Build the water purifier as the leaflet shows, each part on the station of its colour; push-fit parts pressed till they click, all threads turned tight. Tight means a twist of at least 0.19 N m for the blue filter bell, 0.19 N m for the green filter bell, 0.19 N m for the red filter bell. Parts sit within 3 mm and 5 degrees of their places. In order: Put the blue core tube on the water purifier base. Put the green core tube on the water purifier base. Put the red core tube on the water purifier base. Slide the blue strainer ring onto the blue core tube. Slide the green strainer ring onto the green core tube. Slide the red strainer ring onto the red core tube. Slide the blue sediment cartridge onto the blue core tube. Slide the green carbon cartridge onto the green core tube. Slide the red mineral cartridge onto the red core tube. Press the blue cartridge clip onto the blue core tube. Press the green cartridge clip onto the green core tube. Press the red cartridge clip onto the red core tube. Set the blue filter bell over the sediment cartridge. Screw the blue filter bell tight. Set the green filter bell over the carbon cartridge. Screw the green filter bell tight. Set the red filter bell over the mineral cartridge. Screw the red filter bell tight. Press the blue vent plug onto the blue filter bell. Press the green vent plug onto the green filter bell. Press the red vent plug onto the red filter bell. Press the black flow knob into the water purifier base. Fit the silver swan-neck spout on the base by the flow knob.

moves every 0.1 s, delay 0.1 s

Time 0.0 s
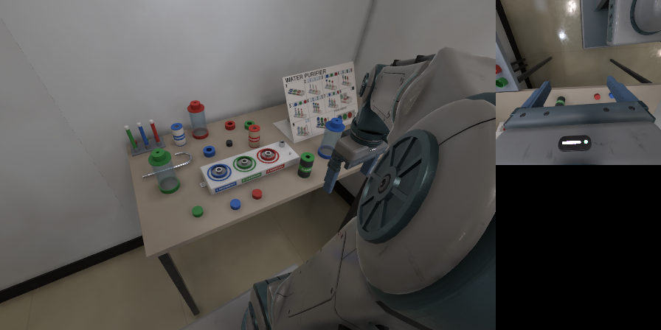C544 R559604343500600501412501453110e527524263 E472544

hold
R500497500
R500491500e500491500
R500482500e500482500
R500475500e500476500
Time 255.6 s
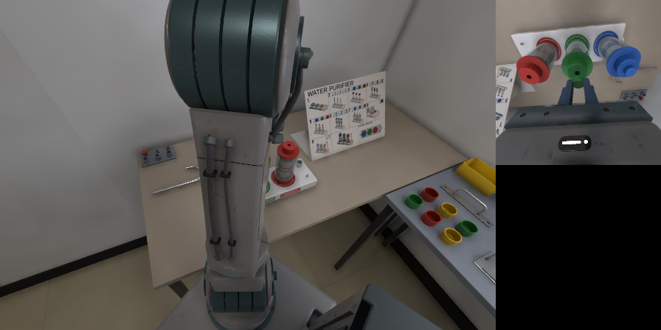C549 R509631382493598520407501462020e498523300 E448549

hold
hold
hold
hold
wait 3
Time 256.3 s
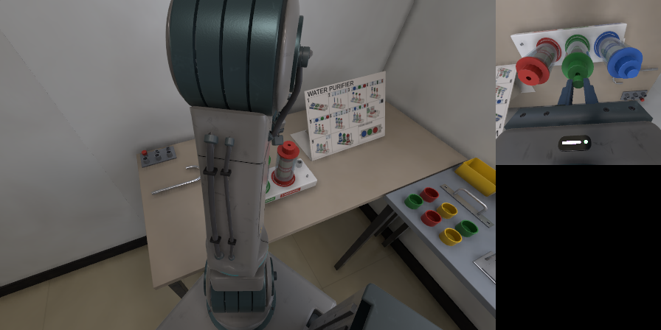C549 R509631382493598520407501462020e498523300 E448549

R500501500
R501503501
R501504501
R500504500
R500505500
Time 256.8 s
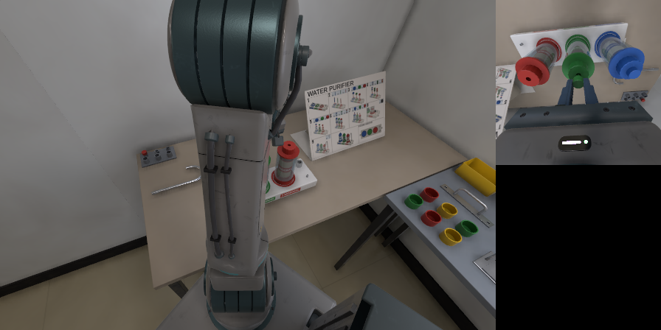C549 R509632382493598520407501462020e498523301 E448549

R500505500
R500505500
R500503500
R500503500
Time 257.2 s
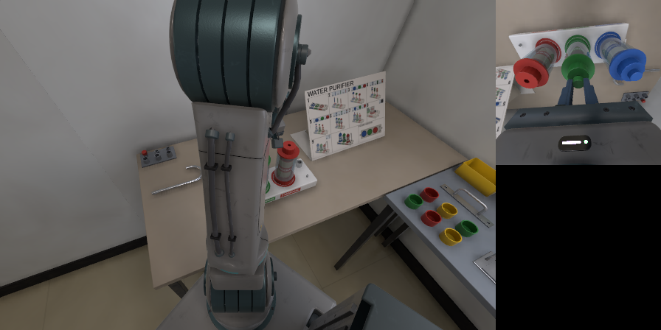C549 R509634382493598520407501462020e498523302 E448549

R500502500
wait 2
R500504500
R500507500
R500511500499500500500
R501512500
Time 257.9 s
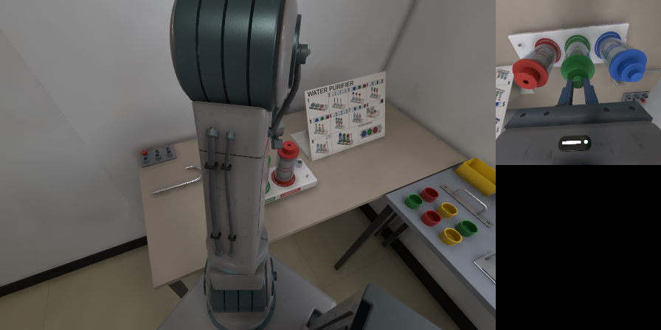C549 R509635382493598520407501462020e498523303 E448549

R500514500
R500514500
R500505500
R500499500
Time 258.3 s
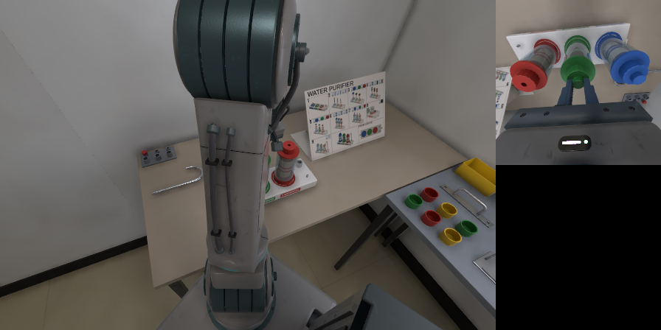C549 R509636383492598520407501462020e498523305 E448549

R500498500
hold
hold
R500498500500500500516
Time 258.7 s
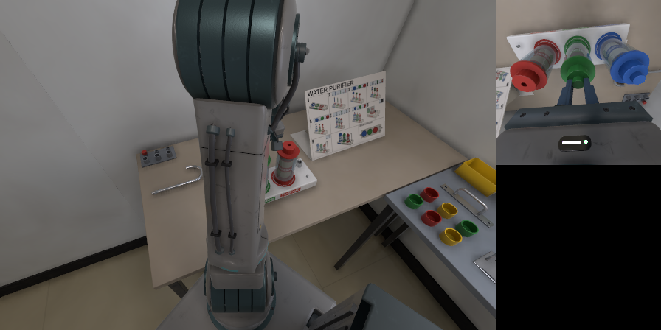C549 R509636382493598519407500462020e498523304 E448549

hold
hold
hold
R500493500
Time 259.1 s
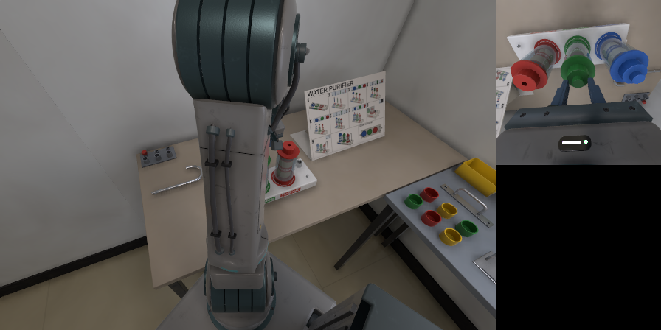C549 R509636382493598519407500462036e498523304 E448549

R499480500
R495474502
R488479504
R478492509500501500500
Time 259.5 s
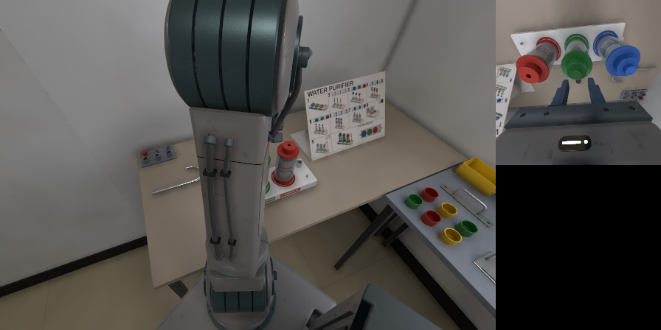C549 R507627383493598519407501462036e497522299 E448549

R467504513500502500500
R459513516500502500500
R454518517500502500500
R451521518500503500500
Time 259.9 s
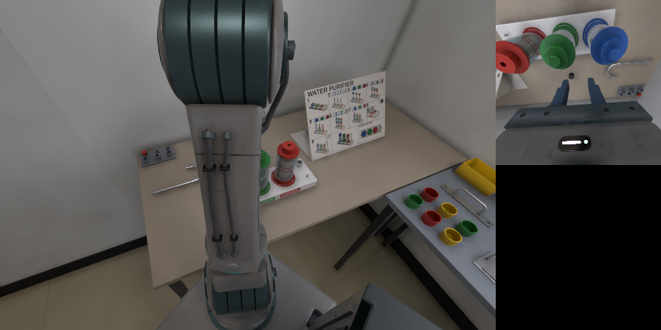C549 R494630388493598519407500464036e495523302 E448549

R450521519500503500500
R450521519500503500500
R450521519501503500500e482512529
R450521518501503500500e479514528
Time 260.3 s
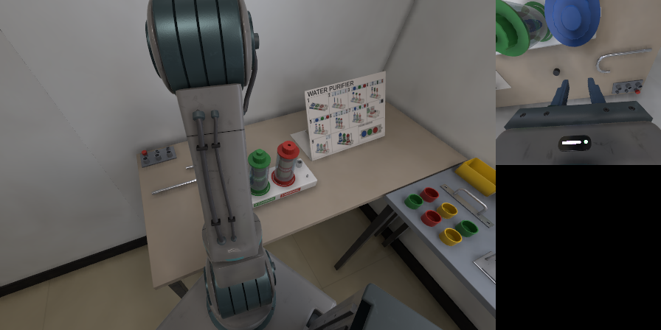C549 R473639396494598519405501469036e488527314 E448549

R451520519501503500500
R450520519500504500500
R450521519500504501500
R450521519500503501500
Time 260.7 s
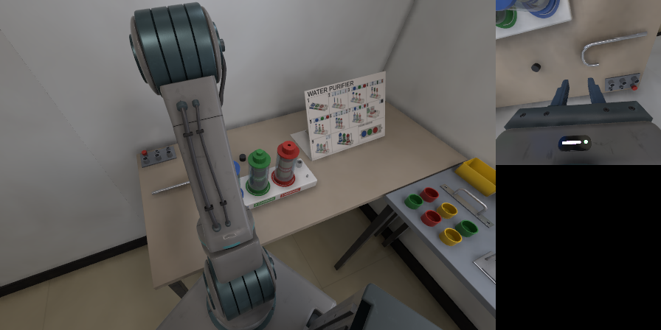C549 R453647403495598520404501474036e478533325 E448549

R451521519501503500500
R450520519501503500500
R450521518501503500500
R450521518500503500500
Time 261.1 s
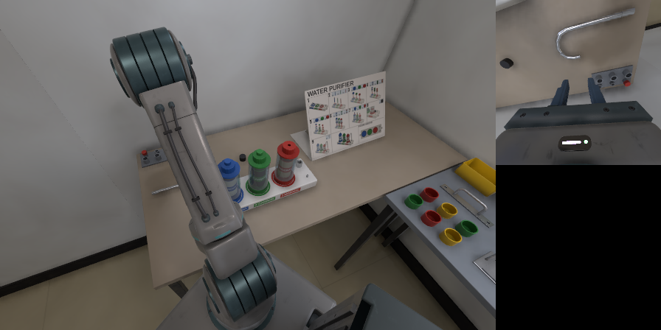C549 R432656411496598520402500478036e465543334 E448549

R450521519500503500500
R450520519501503501500
R451520519501503501500
R451520518501503500500
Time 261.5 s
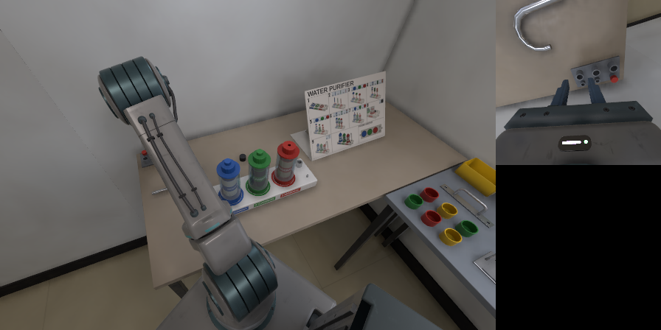C549 R412665419497598520402500482036e451557341 E448549

R450521519500503500500
R453520517500503500500
R460518515
R470516512501501501500
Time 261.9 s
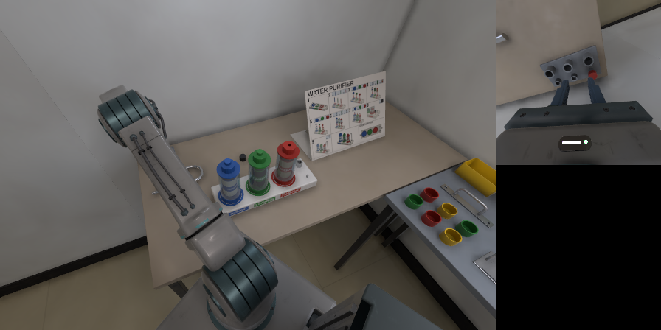C549 R392673425498598520401501487036e439576347 E448549

R480516508501501501500
R490513504
hold
hold
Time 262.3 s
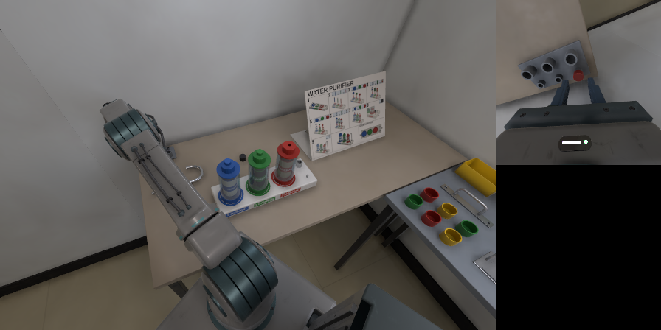C549 R385679428498598520401500488036e435590350 E448549

hold
hold
hold
R500506500
R500512501
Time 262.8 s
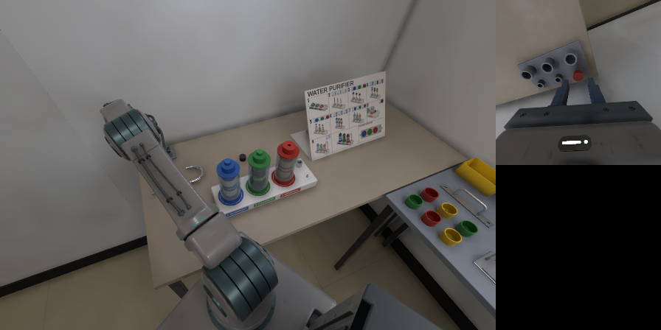C549 R385679428497598521401500488036e435589350 E448549

R500515501
R500512500
R500507499
hold
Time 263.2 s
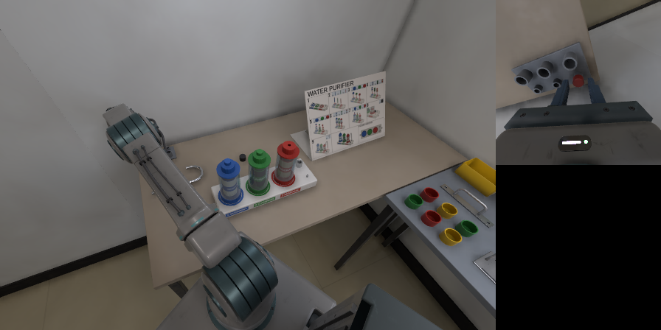C549 R385684429497598521401500488036e434593351 E448549

hold
R500500500500500500464
hold
hold
hold
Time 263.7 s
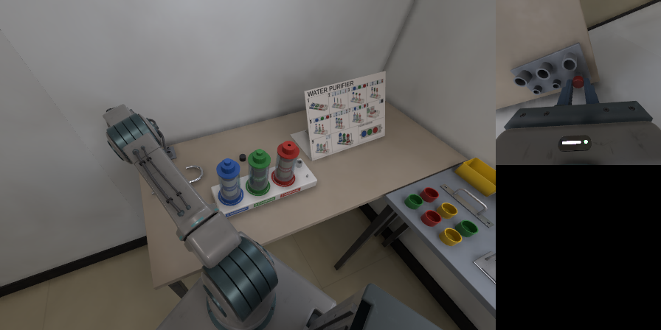C549 R385684429497598521401500488021e434593351 E448549

R500498500
R502488500
R505477499
R516474496500499500500
R528479493
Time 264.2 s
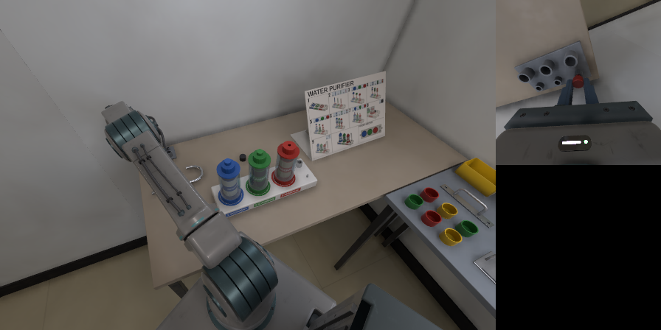C549 R386680428497598521401500488020e435589350 E448549

R541481490500498500500
R550481488500498500500
R555480487499498500500
R556480487499498500500
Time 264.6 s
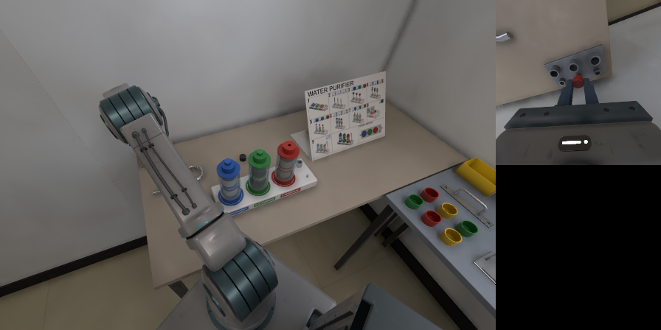C549 R401672425497598521401500485020e443571347 E448549

R556480487499497499500
R555480486500497499500
R555480486500497500500
R555480486500497500500
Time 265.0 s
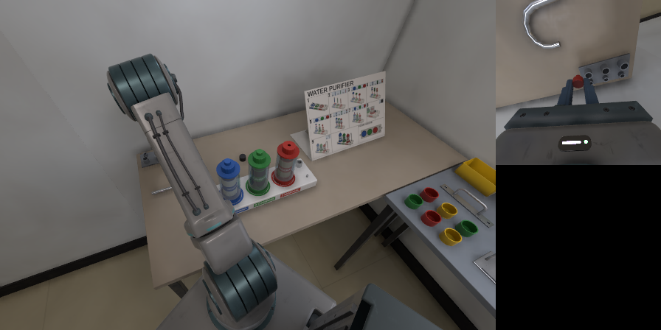C549 R423664419496598521402500481020e456555342 E448549

R555480487499497500500
R555480487499497499500
R555481487499497499500
R555480486500497500500
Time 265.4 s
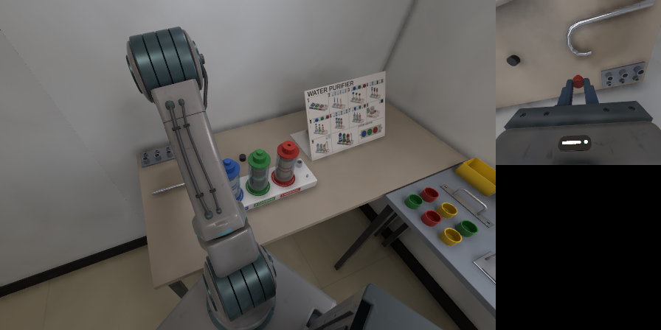C549 R446655414495598521403500477020e470543337 E448549

R555480486500497500500
R554480487500497500500
R554481487499497500500
R555480487499497500500
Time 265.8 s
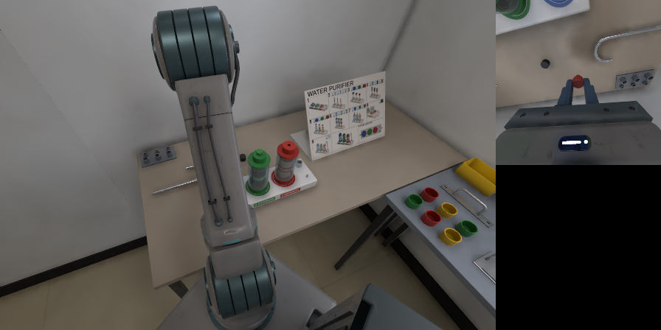C549 R468647409494598521404500473020e484534329 E448549

R555480487
R555480486500498500500
R554481486500497500500
R555480487500497500500
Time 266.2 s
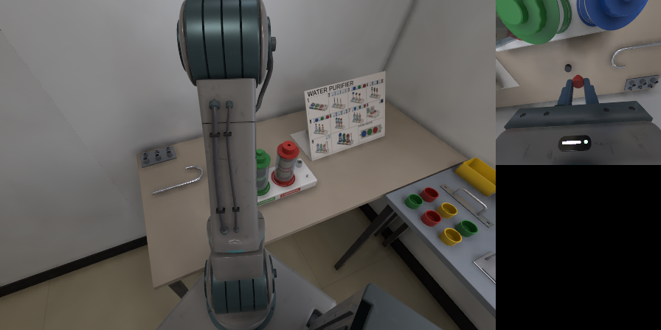C549 R491639403494598520405500469020e495529320 E448549

R555480487500497499500
R554480487
R553481487499498500500
R551483488499498500500
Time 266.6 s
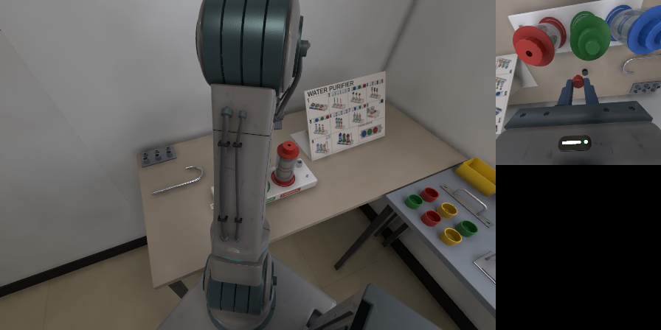C549 R513631397493598520406501465020e501526313 E448549

R544491490500498500500
R533500492500498500500
R521509495
R511515498
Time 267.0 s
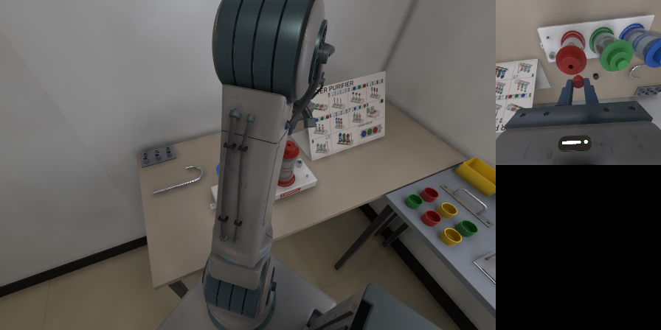C549 R533627393492598520407500462020e506526312 E448549

R504512499
hold
hold
hold
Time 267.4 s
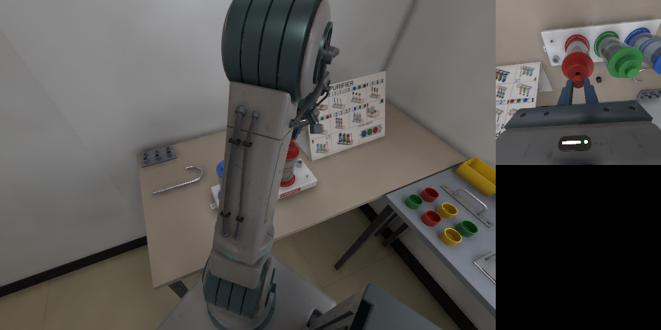C549 R535631392492598519407500462020e507527313 E448549

hold
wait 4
R500501500
R500503501
R500504501
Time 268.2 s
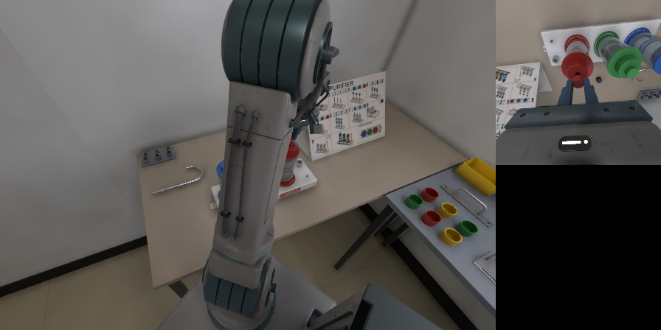C549 R534631392493598519407500462020e507527313 E448549

R500505500
R500505500
R500505500
R500504500
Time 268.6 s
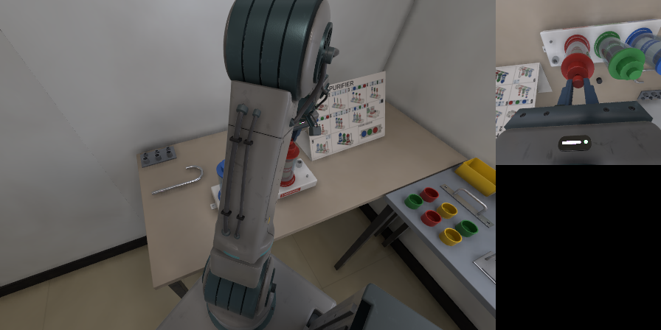C549 R534633393493598519407500462020e508527314 E448549

R500505500
hold
hold
R500505501
R500508501
